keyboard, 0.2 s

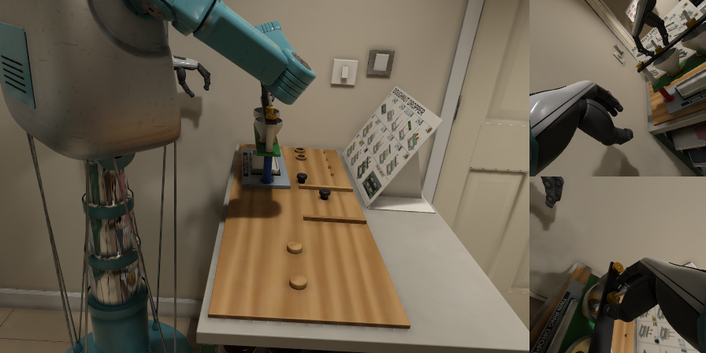R 27 305 1281, 0 100 -1, 23 0 97, 34, tips 15 22 124, 21 71 125, 4 72 125. L -204 320 1405, 39 91 16, -85 42 -33, 39, tips 15 -20 125, 21 -73 126, 4 -74 125. Base. Camera 532, 3 41 91, 100 -7 0

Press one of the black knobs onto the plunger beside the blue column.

R> d1 r10 s1 z14 thumb 0 -6 0 index 0 6 0 middle 0 6 0
